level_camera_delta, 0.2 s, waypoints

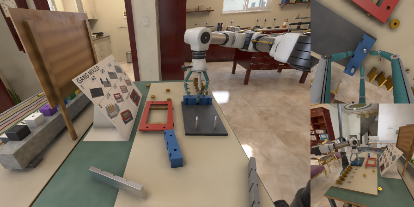R 193 366 721, 1 100 0, 8 0 100, 55, tips 0 -35 200, 29 17 200, -29 17 200. Base. Camera 417, -3 47 88, 100 6 0

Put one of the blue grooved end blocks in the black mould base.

R500494501500500500501t500499500i502501500m498501500
